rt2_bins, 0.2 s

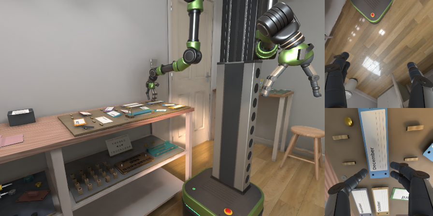R 157 -614 61, 0 0 -100, -1 100 0, 50, tips 0 -34 145, 12 33 147, -12 33 147. L 321 391 215, 0 0 -100, -58 82 0, 126, tips 0 75 145, 12 -74 147, -12 -74 147. Base. Camera 988 534 295, -62 -75 -22, -77 64 -3

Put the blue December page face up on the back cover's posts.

0 128 128 119 126 129 128 153 128 128 128 128 128 128 128 128 128 128 128 128 128 128 128 0 128 128 128 128 128 128 128 128 128 128 128 128
